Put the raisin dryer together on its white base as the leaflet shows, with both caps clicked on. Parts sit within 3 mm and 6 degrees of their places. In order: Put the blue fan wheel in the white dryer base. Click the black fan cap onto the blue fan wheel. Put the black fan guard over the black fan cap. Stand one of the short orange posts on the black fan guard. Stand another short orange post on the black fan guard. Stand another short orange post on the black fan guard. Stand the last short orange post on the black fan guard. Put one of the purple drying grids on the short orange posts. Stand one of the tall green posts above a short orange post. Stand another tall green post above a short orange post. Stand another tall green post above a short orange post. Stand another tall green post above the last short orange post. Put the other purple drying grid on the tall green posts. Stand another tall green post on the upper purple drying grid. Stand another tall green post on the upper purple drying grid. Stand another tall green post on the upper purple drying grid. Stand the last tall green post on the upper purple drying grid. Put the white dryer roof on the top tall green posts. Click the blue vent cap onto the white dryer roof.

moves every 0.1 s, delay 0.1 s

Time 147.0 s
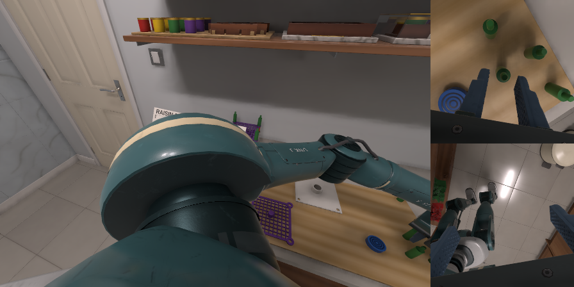C538 R575533167499600501523501403110e523491115 L643634297531594515544500410032e557563311 E577538

L504524502
L502517501
L500509500
hold
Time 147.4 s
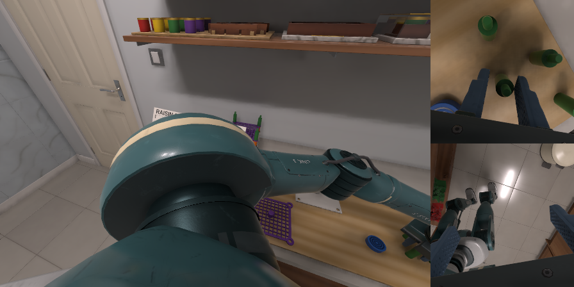C538 R575533167499600501523501403110e523491115 L644642298531594515544500410032e558567306 E577538

hold
hold
L500500500500500500468
hold
hold
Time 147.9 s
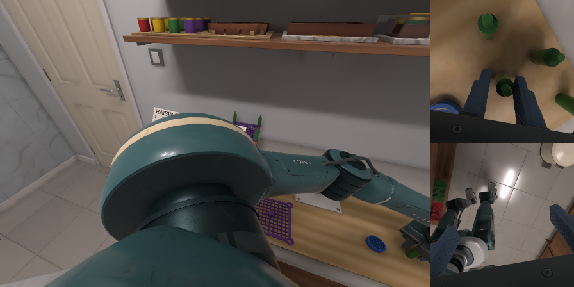C538 R575533167499600501523501403110e523491115 L644642298531594515544500410019e558568306 E577538

hold
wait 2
L500495501
L499486501
L492480509
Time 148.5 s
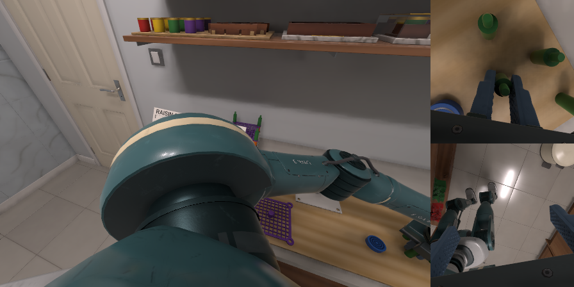C538 R575533167499600501523501403110e523491115 L644641298531594515544500410018e558566308 E577538

L480482523
L470486535e478485553
L465487540
L464487540
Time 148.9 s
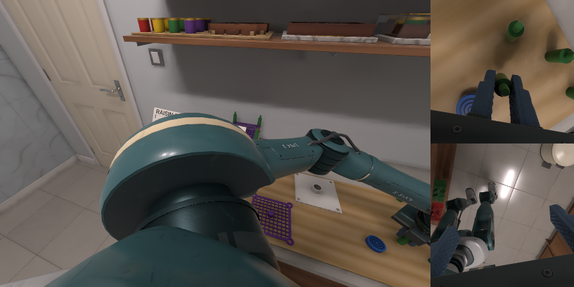C538 R575533167499600501523501403110e523491115 L635634308531594516544500410018e549561327 E577538

L463487540
L464487540
L464487541
L464486542
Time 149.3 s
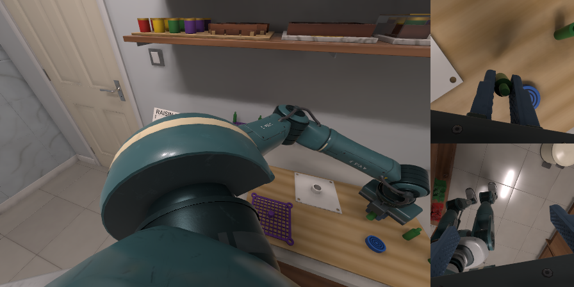C538 R575534167499600501523501403110e523491115 L622629322531594515544500410018e538557341 E577538

L464486541
L464487540
L464487540
L464487540
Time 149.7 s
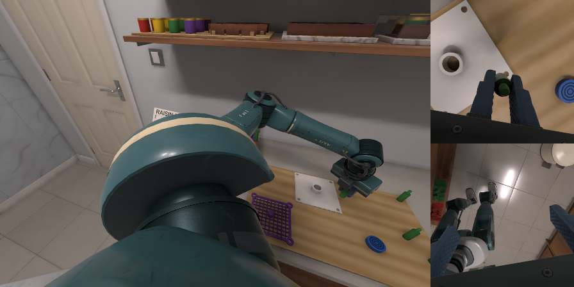C538 R575534167499600501523501403110e523491115 L606624339531594515544500410018e520553353 E577538

L464487540
L464487540
L464487541
L464487540
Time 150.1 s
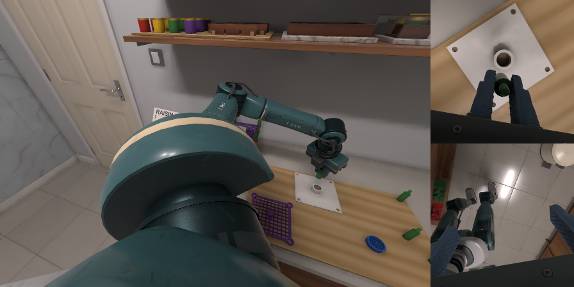C538 R575534167499600501523501403110e523491115 L589617357531594515544500410018e498549360 E577538

L464487540
L464488540
L463489539
L461490538
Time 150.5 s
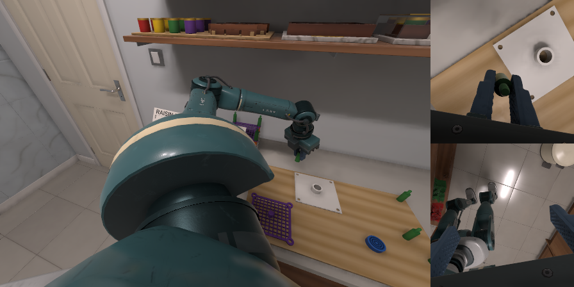C538 R575534167499600501523501403110e523491115 L576613372531594515544500410018e485547361 E577538

L460492538
L459494537
L458495535
Re499500500 L456496534e470498492
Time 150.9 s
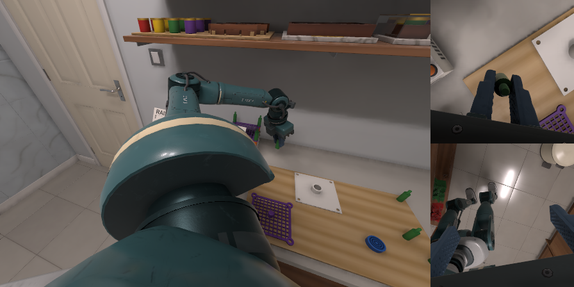C538 R575534167499600501523501403110e523491115 L559609387530594515544500410018e471544359 E577538

L456498533e472500492
L455499532
L454501531
L454503529
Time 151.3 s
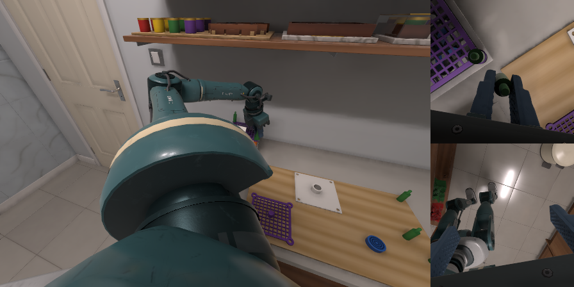C538 R575533167499600501523501403110e522491115 L537608402530594515544500410018e457543355 E577538

L453504528
L453505527
L456505525e486504494
L463504522
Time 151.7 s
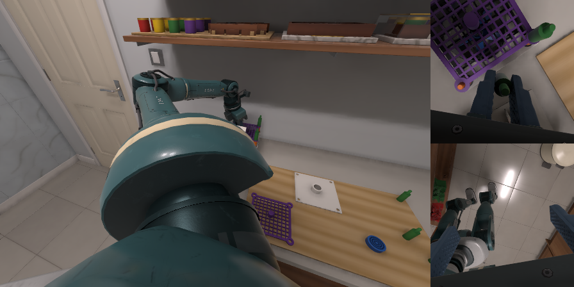C538 R575533167499600501523501403110e523491115 L520609412530594515544500410018e452542352 E577538

L473502516
L483502510
L492501504501500500500
hold
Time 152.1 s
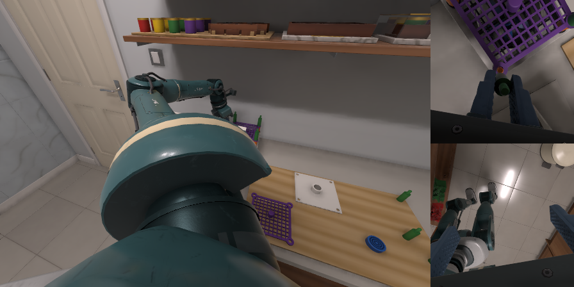C538 R575534167499600501523501403110e522491115 L507611419530594515544500410018e449544351 E577538

hold
hold
L504500501
L508501502
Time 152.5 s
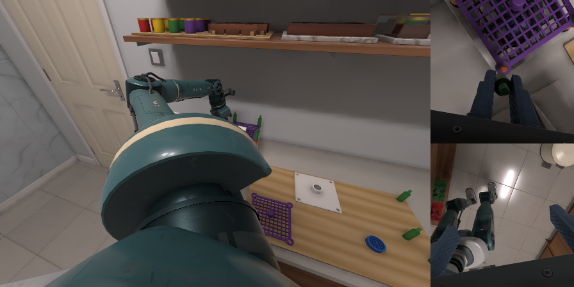C538 R575534167499600501523501403110e522491115 L507611419530594515544501410018e449544351 E577538

L509501503
L507502502
L504505501
L502509500
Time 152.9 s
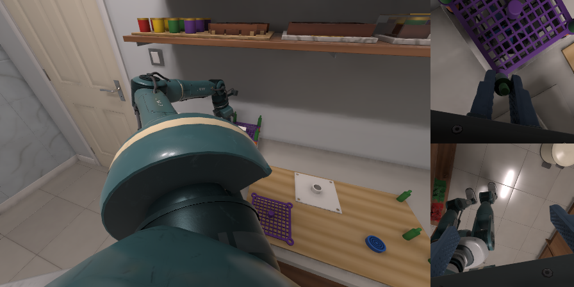C538 R575534167499600501523501403110e522491115 L511612420530594515544500410018e452544352 E577538

L500511500
L500510500
L500509500
L500509500
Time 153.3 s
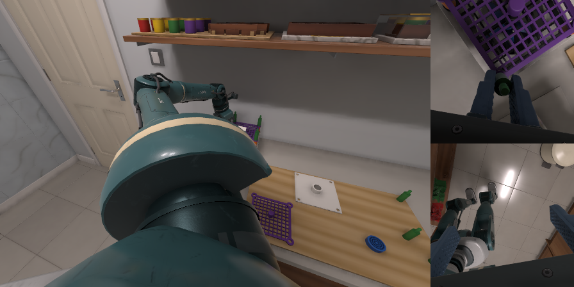C538 R575534167499600501523501403110e522491115 L511616420530594515544500410018e453544353 E577538

hold
hold
hold
L500504500500500500514
hold
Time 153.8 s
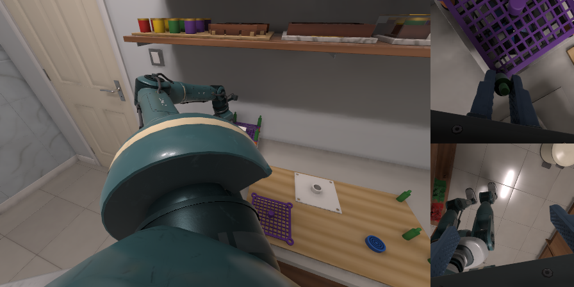C538 R575534167499600501523501403110e523491116 L511617420531594516544501410018e453544353 E577538

hold
hold
L500497500
L500489500
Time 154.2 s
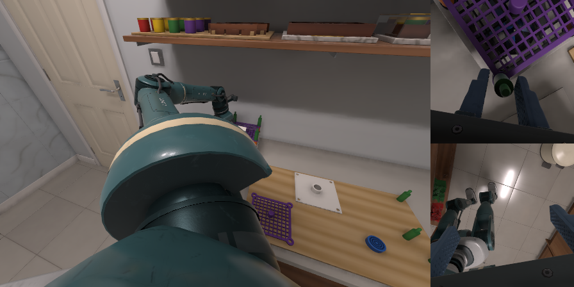C538 R575534167499600501523501403110e522491115 L511618420531594516544501410032e453544353 E577538

L500479500
L500468499
L502461497e493499497
L508460491
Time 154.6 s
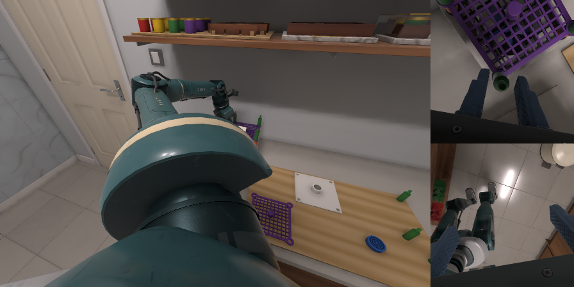C538 R575534167499600501523501403110e522491115 L511608420531594516544501410032e450543352 E577538

L517463483499500500500
L526473472
L534483464
L537490461
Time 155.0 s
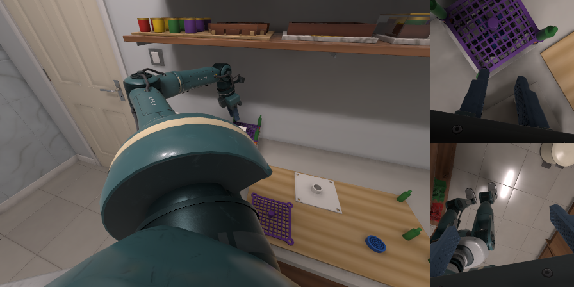C538 R575533167499600501523501403110e523491115 L519594412531594515544500410032e449541351 E577538

L538492459e507501504
L537494459e509503505
L536496458e512502506
L534500456e512500506
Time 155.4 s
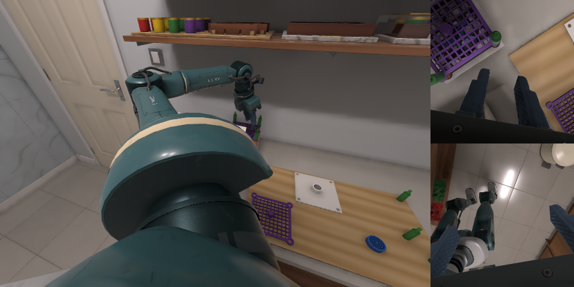C538 R575533167499600500523501403110e522491115 L533591397530594516544501410032e451541352 E577538

L530504453e513501506
L526509452
L520515452
L514522452
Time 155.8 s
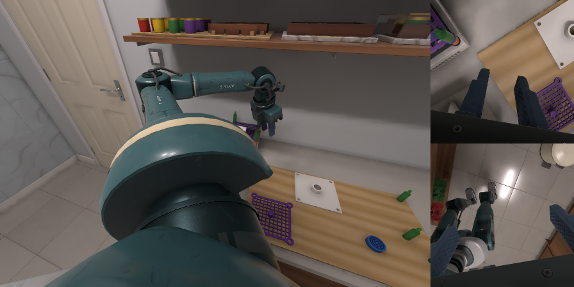C538 R575534167499600501523501403110e522491115 L547593376531594516544501410032e457542355 E577538

L508527453
L502531454
L496534457
L492536459
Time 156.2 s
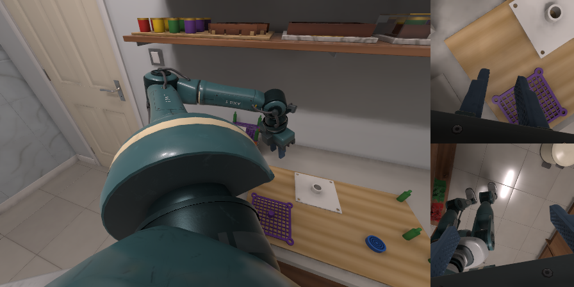C538 R575533167499600501523501403110e522491115 L550605356531594516544500410032e460541356 E577538

L490538461
L489538462499499501500
L488539462
L489537464500500500500
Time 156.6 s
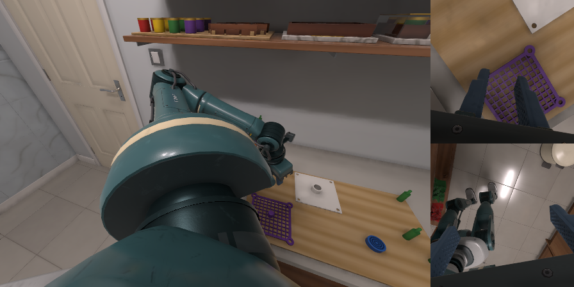C538 R575533167499600501523501403110e523491115 L546621340530594515545500411032e466543358 E577538

L490533467
L492526474
L494518482
L496509491
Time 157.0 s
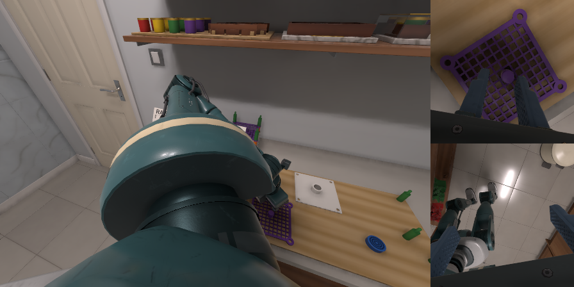C538 R575533167499600501523501403110e522491115 L543633328531594515544500410032e474548360 E577538

L499503497
hold
hold
L503506502
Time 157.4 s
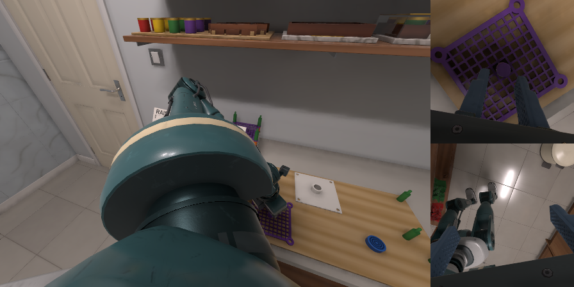C538 R575533167499600501523501403110e522491115 L542635326531594515544500410032e475548360 E577538

L506513503
L507518503
L505518502
L503515501
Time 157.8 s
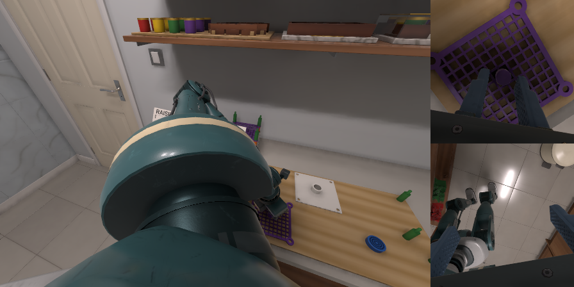C538 R575533167499600501523501403110e522491115 L545641327531594515544500410032e479551360 E577538

L501512500
L500507500
hold
L500500500
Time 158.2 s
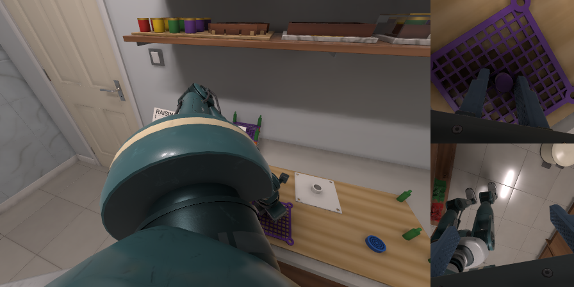C538 R575533167499600501523501403110e522491115 L545645327531594515544500410032e481552360 E577538

hold
L500500500500500500468
L500500500
hold
hold
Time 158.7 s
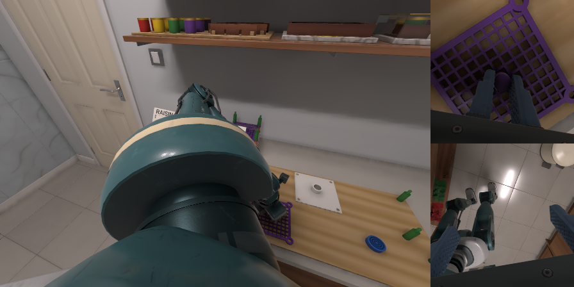C538 R575533167499600501523501403110e522491115 L545644327531594515544500410019e481552360 E577538

L500498500
L500490500
L500479501
L501468504
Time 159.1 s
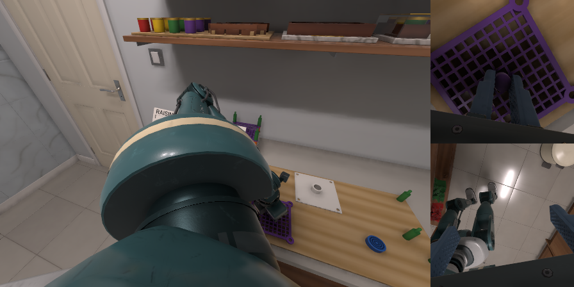C538 R575533167499600501523501403110e522491115 L545640327531594515544500410018e478551360 E577538

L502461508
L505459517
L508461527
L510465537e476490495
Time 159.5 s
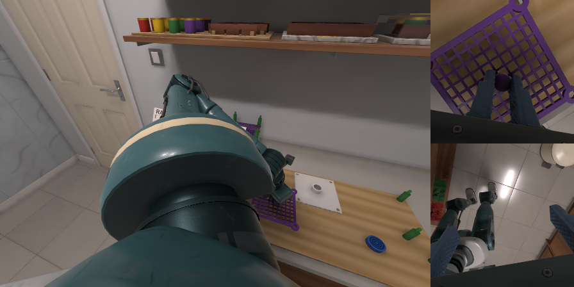C538 R575533167499600501523501403110e523491116 L547624334531594515544500410018e469544359 E577538

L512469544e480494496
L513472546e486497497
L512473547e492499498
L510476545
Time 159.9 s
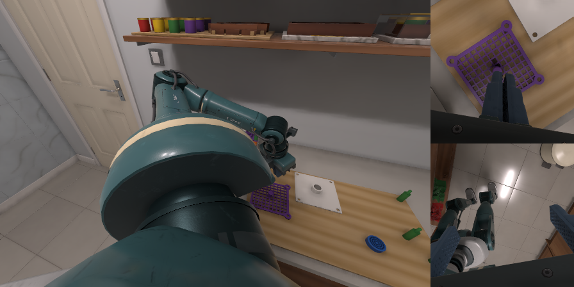C538 R575533167499600501523501403110e523491116 L551613350530594515544500410000e464543357 E577538

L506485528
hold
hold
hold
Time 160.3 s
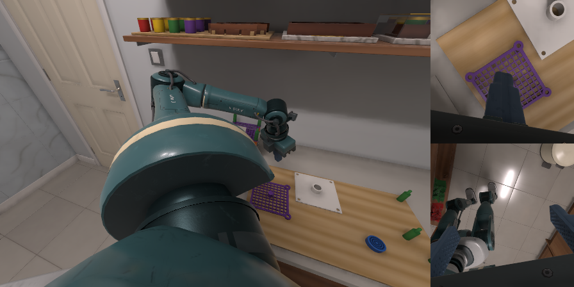C538 R575533167499600501523501403110e522491115 L553608360530594515544500410000e462543357 E577538

L498509496500500500533
L496519491
L493531485
L492539481
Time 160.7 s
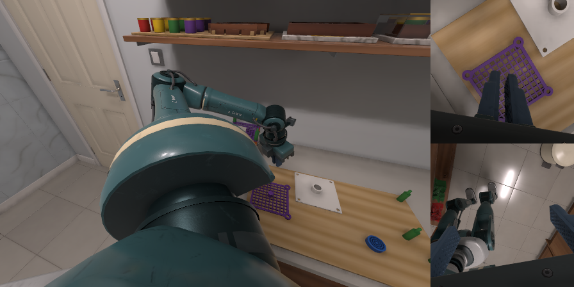C538 R575533167499600501523501403110e522491115 L551615356530594515544500410017e463543357 E577538

L491543479
L491542479
L492534483
L494524488
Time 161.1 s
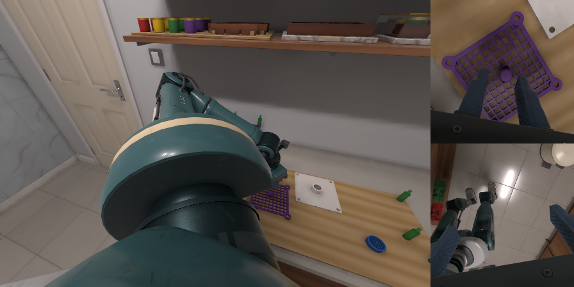C538 R575533167499600501523501403110e522491115 L548632348530594515544500410033e468544359 E577538

L497512494
hold
hold
hold
L503506502500499500500
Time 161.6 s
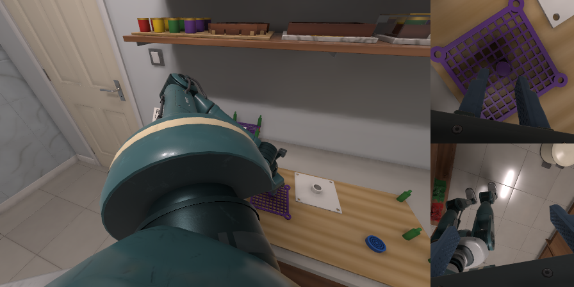C538 R575533167499600501523501403110e522491115 L547635347531594515544500410033e469545359 E577538

L507512503
L507517503
L506517502
L503516501
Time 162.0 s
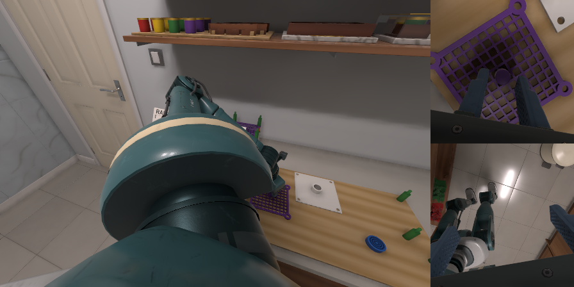C538 R575533167499600501523501403110e522491115 L549641348530594515545500411033e474547360 E577538

L501513501
L500507500
hold
hold
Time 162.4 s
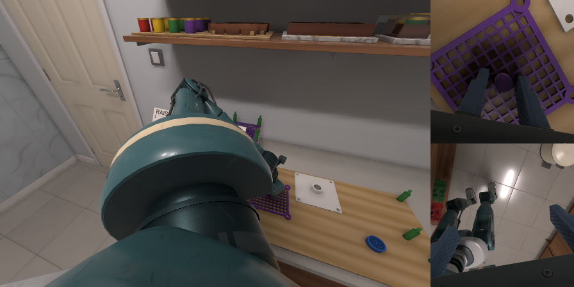C538 R575533167499600501523501403110e522491115 L550644348530594515545500411033e476549360 E577538

hold
hold
L500500500500500500467
hold
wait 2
